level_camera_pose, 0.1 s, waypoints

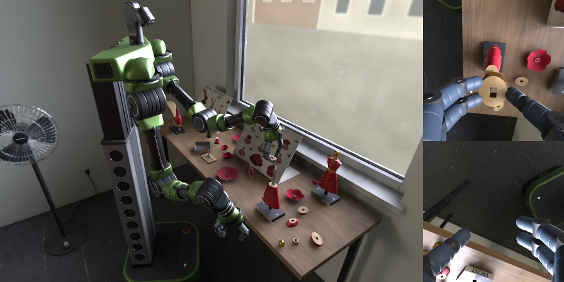R 62 795 679, 6 99 15, -93 0 37, 57, tips 0 -38 146, 12 36 146, -12 36 146. L 262 632 969, 2 100 -7, 85 2 52, 27, tips 0 23 145, 12 -22 146, -12 -21 147. Base. Camera 1737, -1 49 87, 100 2 0
R516699420506599515407500537057t500500500i500500500m500500500 L565658492502600493585502552027t500500500i500500500m500500500 B500500500

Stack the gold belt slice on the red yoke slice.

R516699420506599516407500537057 L569659485501600490586504550012t500486495i500511496m500512496
